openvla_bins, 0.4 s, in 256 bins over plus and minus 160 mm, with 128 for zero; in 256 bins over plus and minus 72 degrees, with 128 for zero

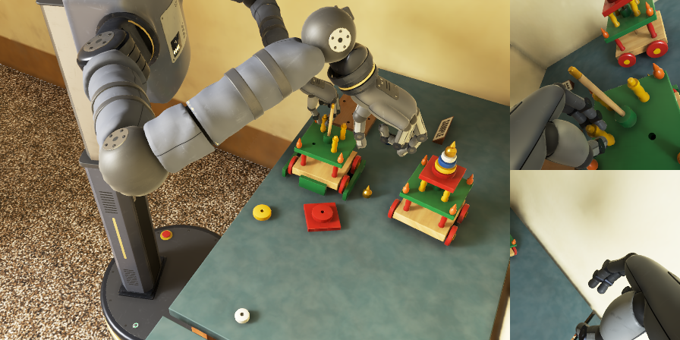R 204 -43 835, 0 70 71, 99 11 -10, 48, tips 15 16 124, 23 78 125, 6 79 125, -10 40 66, -21 39 59. L 191 -139 1453, 11 71 70, -98 -2 17, 5, tips 15 -37 124, 23 -58 125, 6 -57 125, -10 -43 56, -22 -42 51. Base. Camera 1101, 0 -70 -71

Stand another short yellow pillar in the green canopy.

128 128 128 128 128 128 127 128 128 128 128 128 128 128 128 128 128 128 128 128 128 128 128 129 129 128 128 128 0 128 126 128 128 129 128 128 129 127 128 128 128 128 128 128 128 128 128
